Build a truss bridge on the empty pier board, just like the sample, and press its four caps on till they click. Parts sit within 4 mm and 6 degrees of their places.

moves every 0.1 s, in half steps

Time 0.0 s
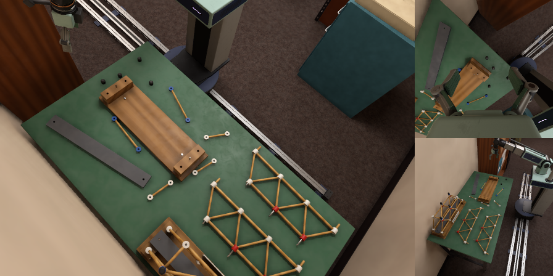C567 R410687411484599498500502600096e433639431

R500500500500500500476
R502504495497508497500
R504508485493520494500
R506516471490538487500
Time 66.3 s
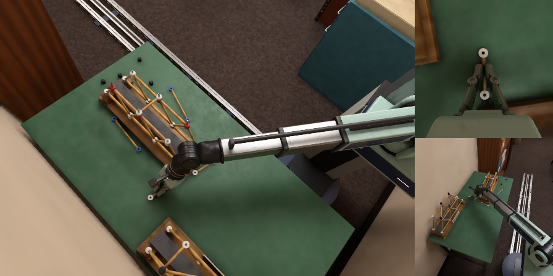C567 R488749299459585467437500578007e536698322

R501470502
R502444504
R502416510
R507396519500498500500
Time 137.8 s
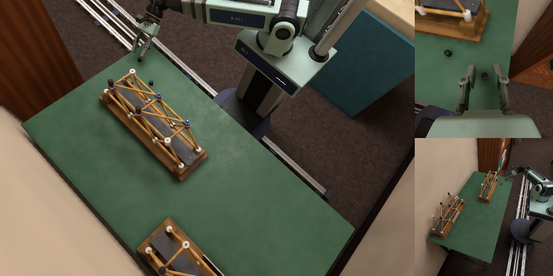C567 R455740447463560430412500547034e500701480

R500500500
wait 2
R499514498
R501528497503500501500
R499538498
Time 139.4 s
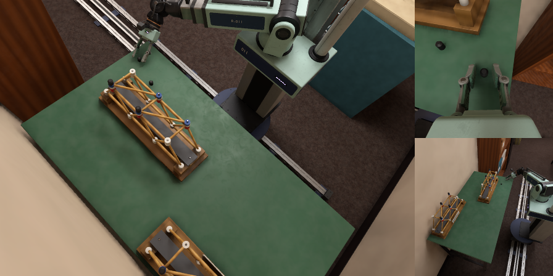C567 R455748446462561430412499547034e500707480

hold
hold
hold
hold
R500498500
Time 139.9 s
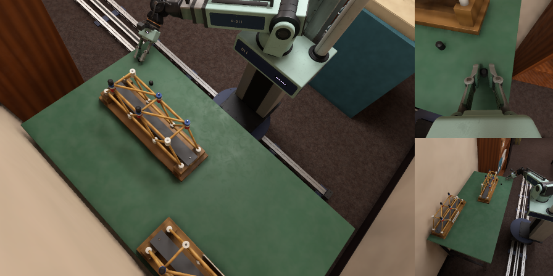C567 R455748446462561430412500547017e500707480

R502480499
R502456495
R507426486500498500500
R511404471500494500500
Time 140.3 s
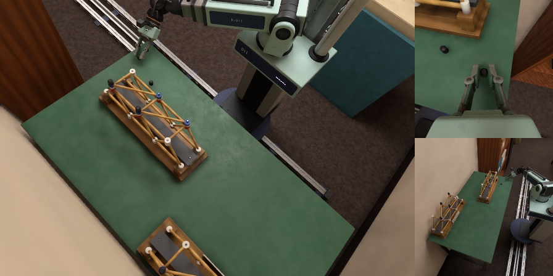C567 R456743446462561430412499547017e500703479

R518392448498490501500
R527390426498486501500
R536400406498482501500
R542408390497478499500
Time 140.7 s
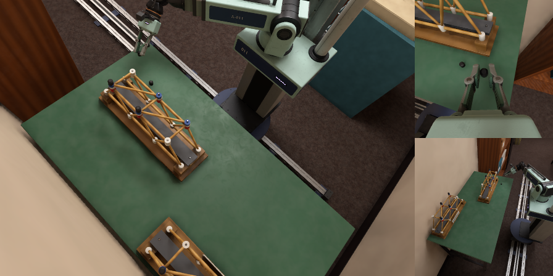C567 R458728438466561429409499542017e502688472

R540418382497476499500
R538422377499474498500
R537428375500474500500
R540430371498472501500
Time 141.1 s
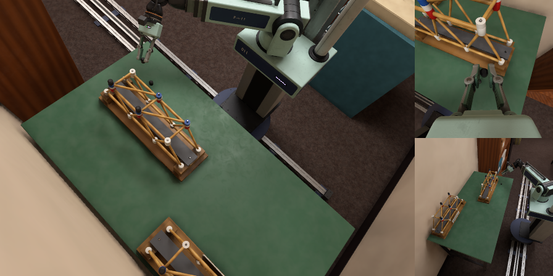C567 R466712416478562425404500528017e503678458

R544434372498474501500
R549436372497474499500
R555438376498474501500
R558438378498474501500
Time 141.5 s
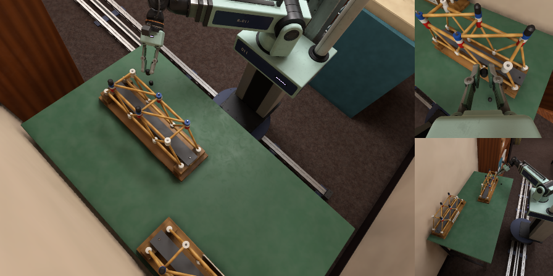C567 R473702396489562422401500514017e504670443

R555444386498476501500
R547450397499478498500
R535464413499482498500
R526478433499486498500
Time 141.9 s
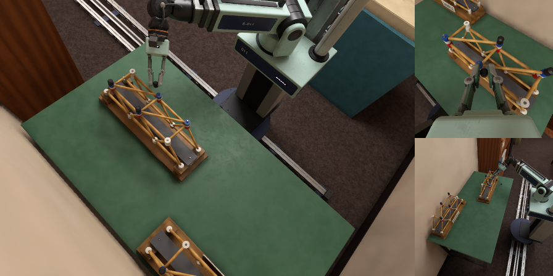C567 R481694378499562421400500502017e506663429

R517492455498490501500
R511504475
hold
hold
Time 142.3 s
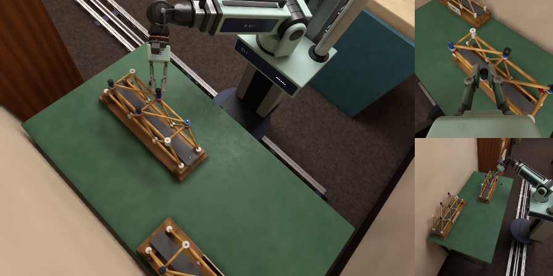C567 R484693372502561421400499497017e506663425

hold
R499500498
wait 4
R500502500
R500504500
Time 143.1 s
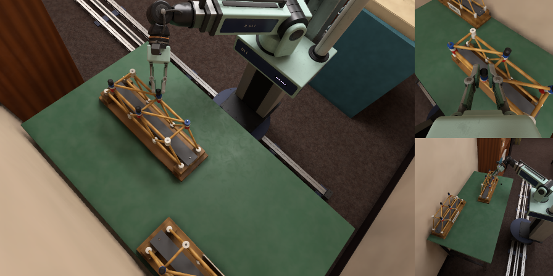C567 R484693372502561421400499497017e506663424

R500508500502500499500
R500508500
R500510500
R500510500
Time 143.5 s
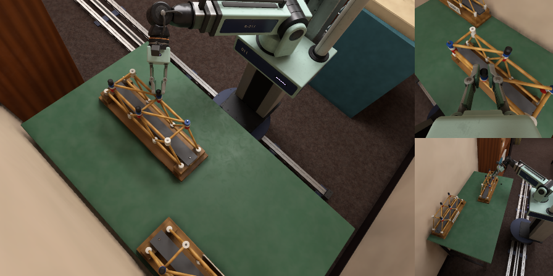C567 R484694372502562421400500497017e506664424

R500512500
R500512500
R500514500
R500518500
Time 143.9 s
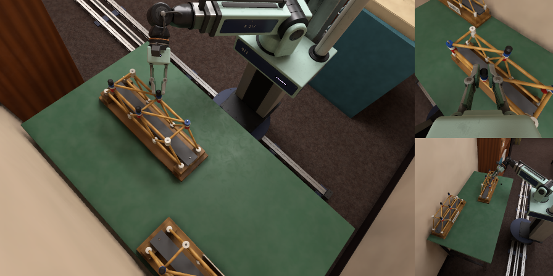C567 R484695372502561421400500497017e506664424

R499500498500500500500
R500500500502500499500
hold
hold
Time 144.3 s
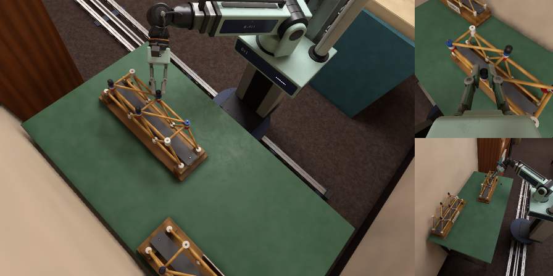C567 R484695372502562421400500497017e506664424

hold
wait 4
R500502500
R500504500
R500506500
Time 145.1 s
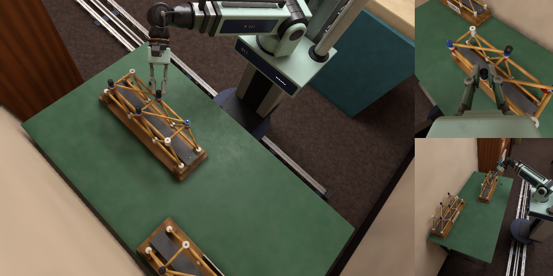C567 R484695372502561421400500497017e506664424

R500506500
R500506500
hold
hold
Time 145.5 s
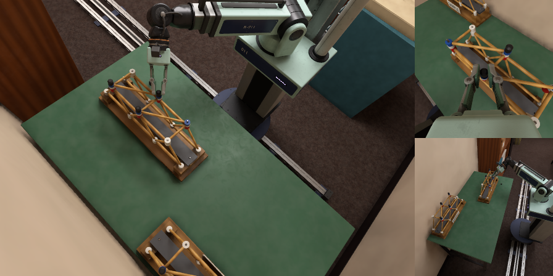C567 R484696372502561421400500497017e506665425

R499504498
R499506498
hold
R502506499
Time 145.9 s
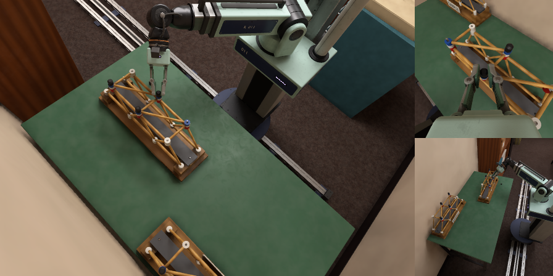C567 R484697372502561421400500497017e506666424

R502506499
R502506499
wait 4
R501506497
R498506496
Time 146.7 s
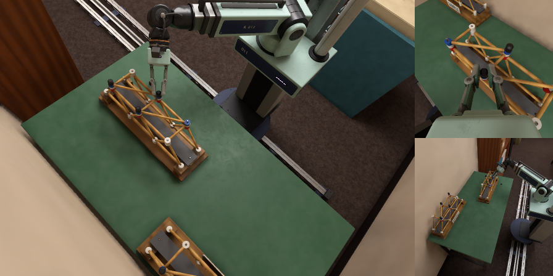C567 R484697372502561421400500497017e506666425

hold
R499504498
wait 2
R500506500
R500508500500500500500
R500510500
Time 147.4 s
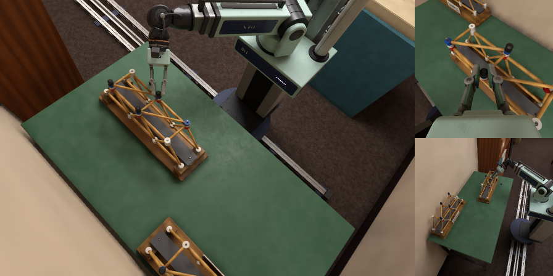C567 R483697372502561421400500497017e506666425

R500510500500500500500
R499512498500500500500
hold
R499512498500500500500
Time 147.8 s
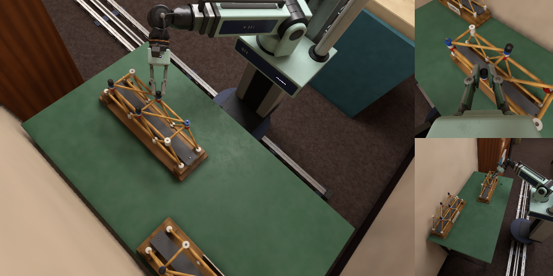C567 R484697373502559420400500497017e506667425

R499510498
R499510498500500500500
R499502498
hold
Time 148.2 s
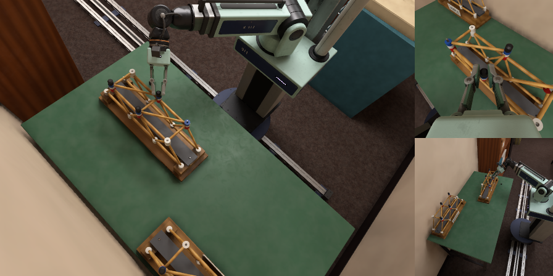C567 R483697373502559419400499497017e506667426

hold
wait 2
R500502500500500500517
hold
hold
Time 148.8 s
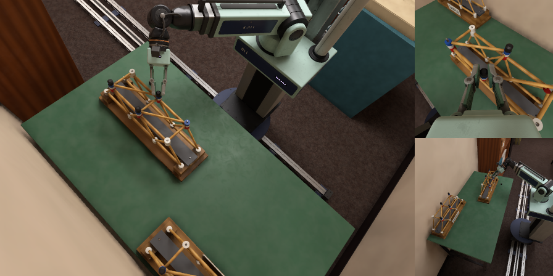C567 R483697373502559419400500497019e506667426

hold
hold
hold
R500494500
R498476501
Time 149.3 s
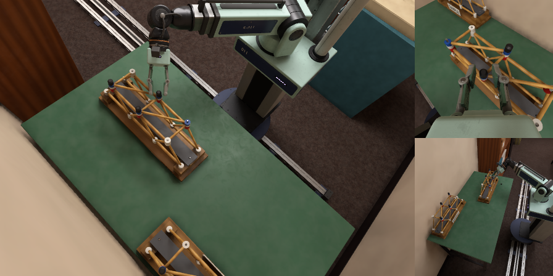C567 R483697372502559419400500497034e506667426

R496454506
R491434524500504500500
R485438549502508499500
R477476579502514499500
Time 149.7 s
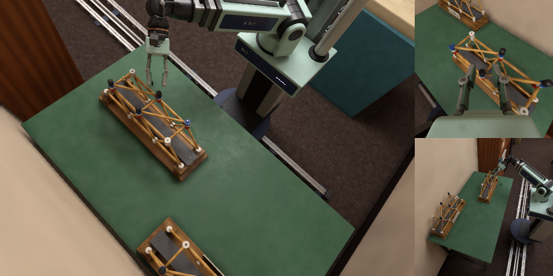C567 R482689376500559419400500499034e506660428

R469520600502518499500
R461556611502518499500
R456572611502518499500
R453584608502518499500
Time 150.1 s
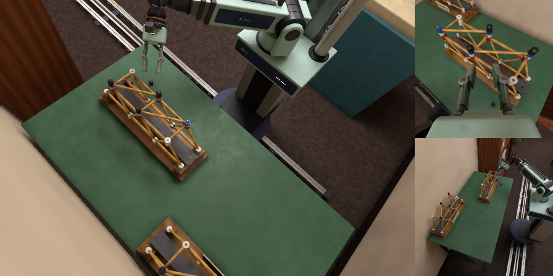C567 R475696395492560420401500510034e505664441

R457590603503518501500
R464600598504518500500
R470608589504516500500
R481620573504512498500
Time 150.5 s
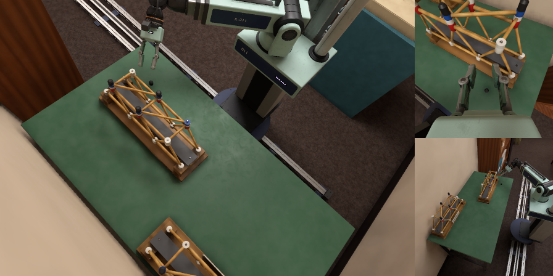C567 R469712410485561422402500519034e503676453

R490626555502510499500
R500622538
R507610521503504501500
R510590511
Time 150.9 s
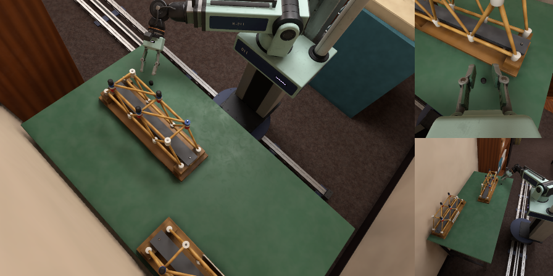C567 R469731416482561422403500523034e504692459

R509570505
R507548501
R504530500
hold
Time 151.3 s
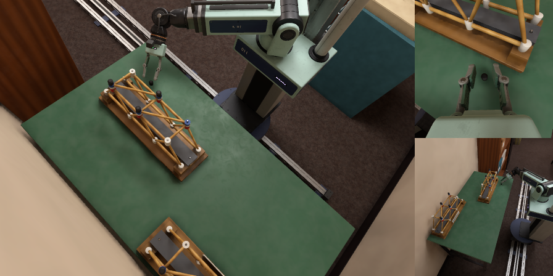C567 R470739416482561423403500523034e505699459

hold
hold
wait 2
R500514500
R499528503
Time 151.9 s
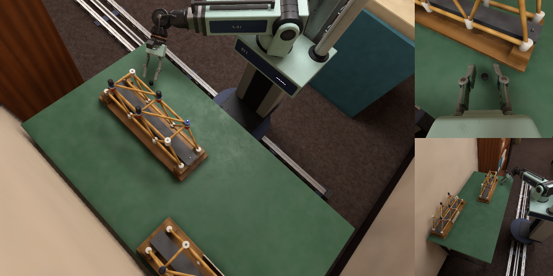C567 R470740416482561423403500523034e505700459

R499540503
R498542501
R500536500
R502526499
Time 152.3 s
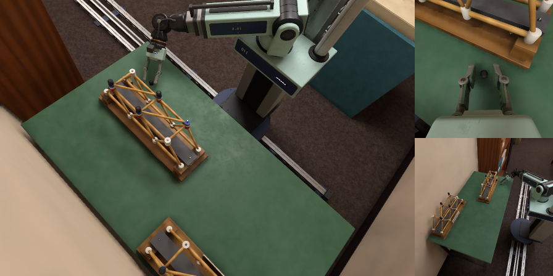C567 R470746417482561423403500523034e505705459

R502516499
R500510500
hold
hold
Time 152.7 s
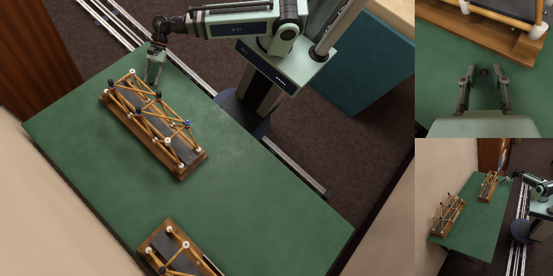C567 R470749416482561423403500523034e505707459

hold
hold
R500500500499500498466
hold
hold
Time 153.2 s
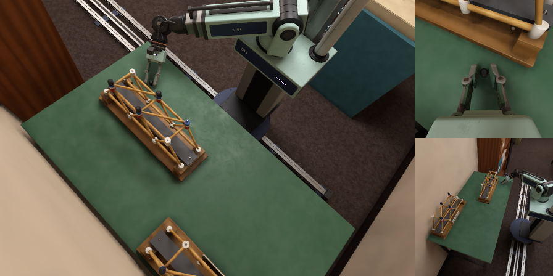C567 R470749416482561423403500523017e504707459

hold
hold
hold
R502488499
R504470494
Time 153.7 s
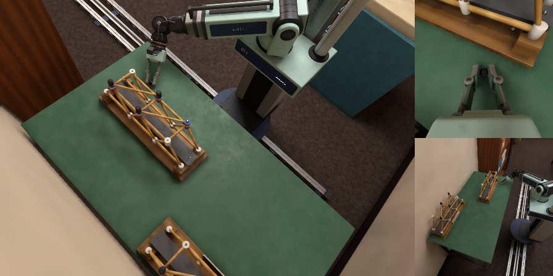C567 R470748416482561423403501523017e504707459

R507444481500494500500
R512420464500488500500
R517402446500482500500
R521390431500478500500
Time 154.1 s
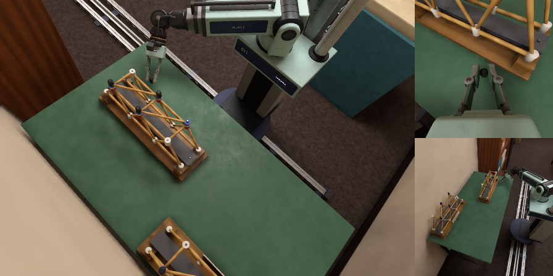C567 R472735410487562423401500516017e504697455

R527384421500474500500
R534384416498472501500
R542384414498472501500
R547386416497474499500
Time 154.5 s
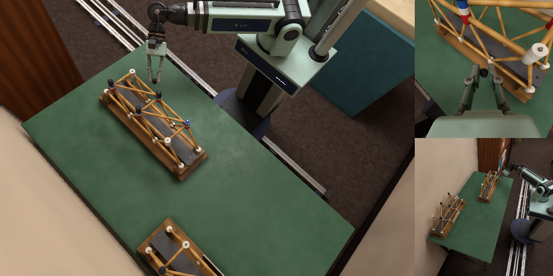C567 R478716397499562422400500502017e503682445

R554386418497474499500
R560388420497472499500
R562388419497472499500
R559390418497472499500
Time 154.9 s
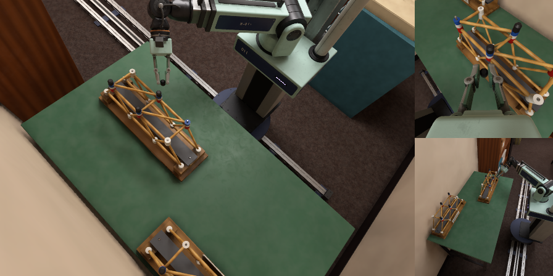C567 R487698384510562422401500487017e505668435

R554390416497472499500
R551390415497470499500
R551390410497470499500
R552392408497468499500
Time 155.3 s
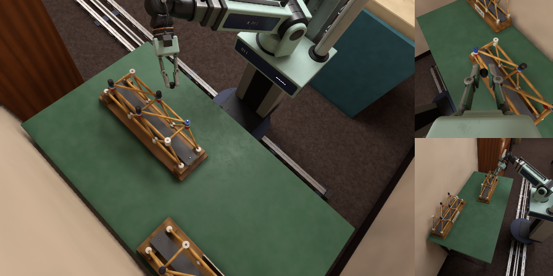C567 R496680370523562425404500471017e506654423

R554402402497468499500
R558420396499464498500
R555468400499466498500
R547532416499472498500
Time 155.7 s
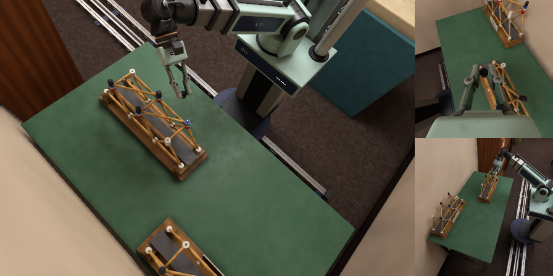C567 R505670354537562430411500454017e505642407

R532584441497480499500
R520608467
R510606484500494500500
R505588496501498502500
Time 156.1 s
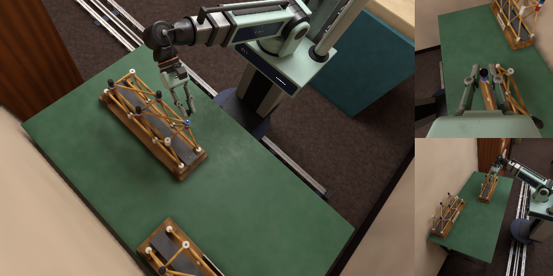C567 R508684348542561432415501448017e505655399

R501566497
R500544500
R500526500
hold
